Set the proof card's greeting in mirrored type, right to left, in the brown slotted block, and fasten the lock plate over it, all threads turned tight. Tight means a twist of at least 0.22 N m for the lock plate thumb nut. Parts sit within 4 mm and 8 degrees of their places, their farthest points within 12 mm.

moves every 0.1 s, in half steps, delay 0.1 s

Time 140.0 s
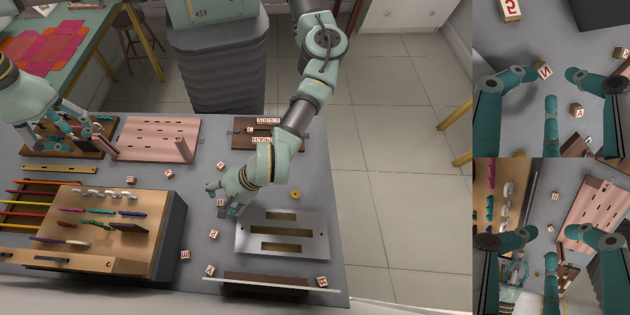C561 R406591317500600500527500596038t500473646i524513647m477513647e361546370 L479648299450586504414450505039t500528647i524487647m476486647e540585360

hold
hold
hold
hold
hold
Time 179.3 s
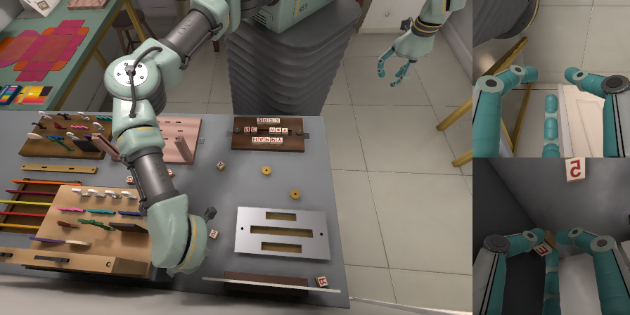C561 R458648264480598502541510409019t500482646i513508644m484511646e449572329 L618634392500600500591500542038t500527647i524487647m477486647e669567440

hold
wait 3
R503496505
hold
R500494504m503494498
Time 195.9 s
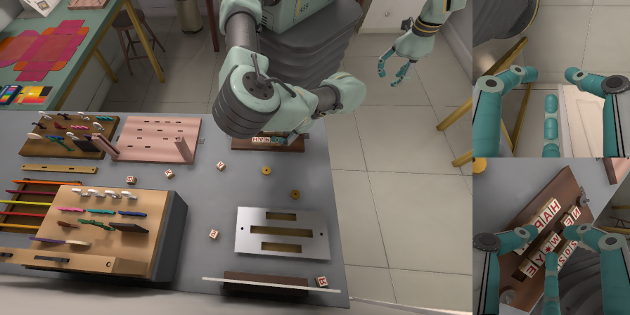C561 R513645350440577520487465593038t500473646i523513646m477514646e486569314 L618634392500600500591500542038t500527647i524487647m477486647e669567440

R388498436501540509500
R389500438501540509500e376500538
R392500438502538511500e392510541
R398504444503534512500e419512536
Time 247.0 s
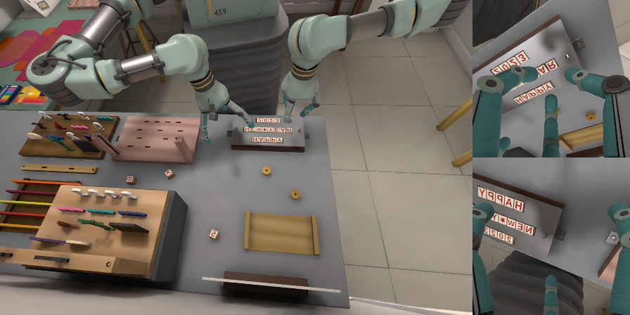C561 R485637354527596490409529529132t500426647i564537647m437537647e401579346 L535634360500600500600500492038t500527647i524487647m477486647e602567376

R552516451491450517500t500506500i491495499m510494500
R555518447492446518500t500505500i491494500m511494500
R556518446492444518500t500505500i490494500m511494500
R555516444494442517500t500506500i489494500m511494500
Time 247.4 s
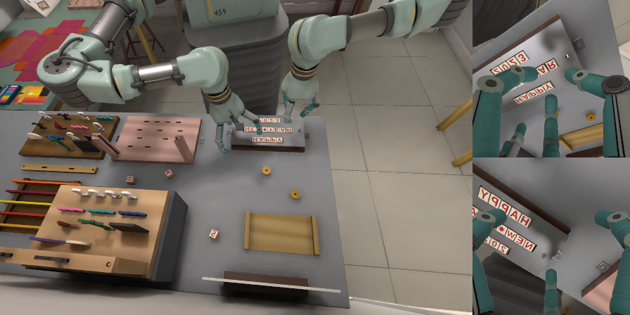C561 R494641344519598493402519497107t500435647i553531647m449529647e416574341 L535634360500600500600500492038t500527647i524487647m477486647e602567376

R556518446496442516500t500507500i490494500m511494500
R554518445497442515500t500508500i490494500m510494500
R555520447497442515500t500509500i490494500m510494500
R552522446499442514500t500509500i490494500m510494500
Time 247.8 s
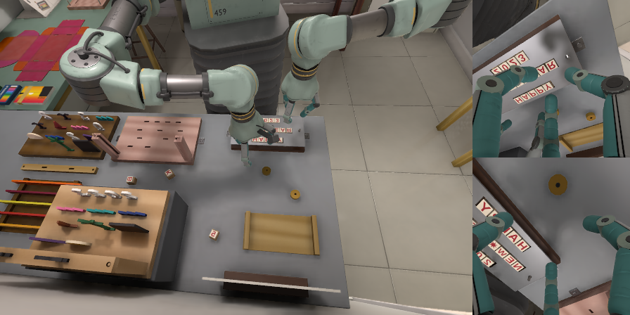C561 R503644335511599497407509465086t500443647i543525647m460523647e428571339 L535634360500600500600500492038t500527647i524487647m477486647e602567376

R547524454501448513500t500509500i490494500m510494500
R538526462502454511500t500511500i490494500m510494500
R524522477500466507500t500512500i490495500m504497500
R508518490500476504500t500512500i496498500m504497500
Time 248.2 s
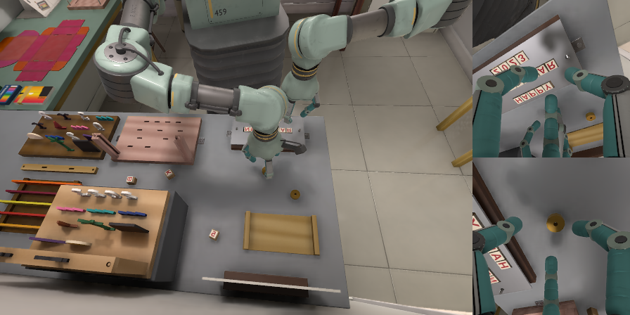C561 R512650325502600500425501433057t500456647i529517647m473516647e446570338 L535634360500600500600500492038t500527647i524487647m477486647e602567376

R500510500t500512500i496498500
Rt500502499i497498499m504498499
Rt500506498i488493496m511494496
Rt500502500i499499500m502500500
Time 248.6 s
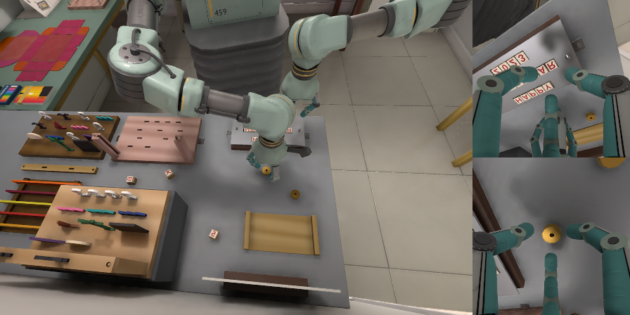C561 R513652324500600500431500428043t500467646i524514646m476513646e447571339 L535634360500600500600500492038t500527647i524487647m477486647e602567376

Rt500509498i493496497m507496497
Rt500500501i505503502m495503502
Rt500501500i499500500m500499500
Rt500499501i505503502m494503502
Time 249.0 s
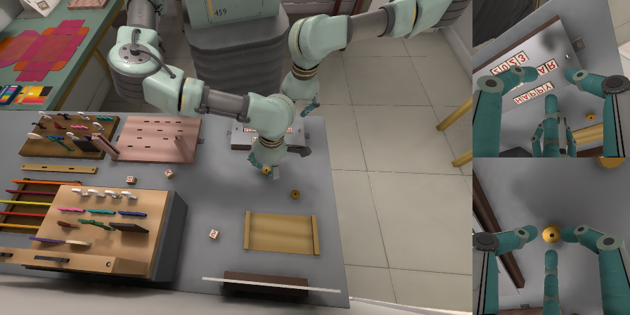C561 R513652324500600500431500428034t500472646i520512645m480512645e447571339 L535634360500600500600500492038t500527647i524487647m477486647e602567376

R497498502
Rt500500501m497502501
hold
hold
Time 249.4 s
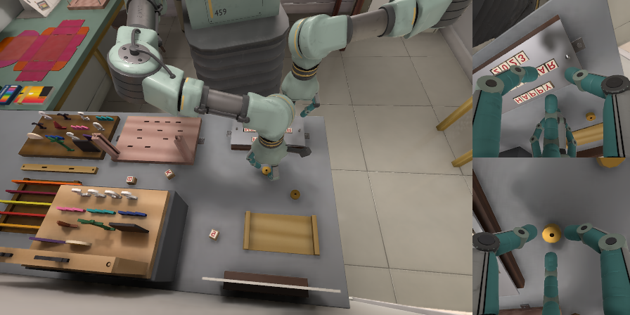C561 R513652324500600500430500428040t500472647i523514646m476513646e447571339 L535634360500600500600500492038t500527647i524487647m477486647e602567376

R497508502
R497520502
R496526500
R497522502t500505500i497498500m503498500
R497514502i496498500m508495500
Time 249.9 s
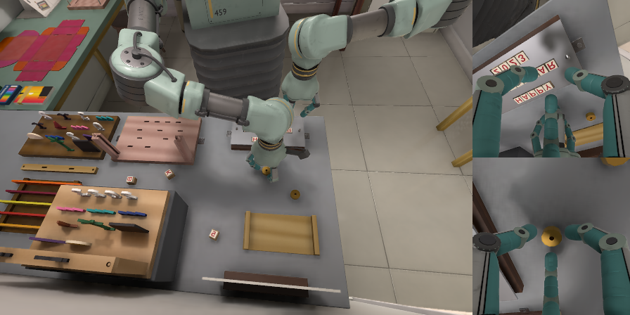C561 R513656324500600500430500428040t500472647i524514646m476514646e447574339 L535634360500600500600500492038t500527647i524487647m477486647e602567376

Rt500506500i496498500m504498500
R498500501t500505500i496498500m504498500
Rt500505500i496497500m503498500
Ri496497500
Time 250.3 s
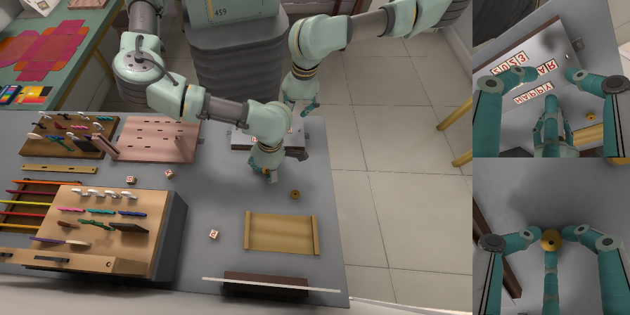C561 R512657324500600500430500428028t500478647i520512646m481511647e447575339 L535634360500600500600500492038t500527647i524487647m477486647e602567376

Rt500503499i497498499m504498499
R499494503t500507497i492495496m509495496
R499488503t500510495i489494494m512493493
R499476503t500508496i491494495m510494494
